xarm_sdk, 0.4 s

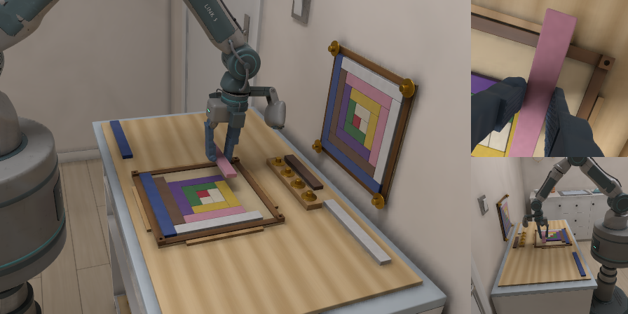R 563 -46 873, -9 1 -100, 100 -1 -9, 26. Base. Camera 172 -997 1446, 35 80 -49, 93 -37 6
arm.set_servo_cartesian([562.8, -45.6, 873.4, -174.9, -0.5, 89.3])
arm.set_gripper_position(248)
base.move(0.0, 0.0, 0.0)

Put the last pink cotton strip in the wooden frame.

arm.set_servo_cartesian([580.7, -132.8, 856.7, -173.4, -0.2, 89.7])
arm.set_gripper_position(202)
base.move(0.1, -0.1, 0.0)
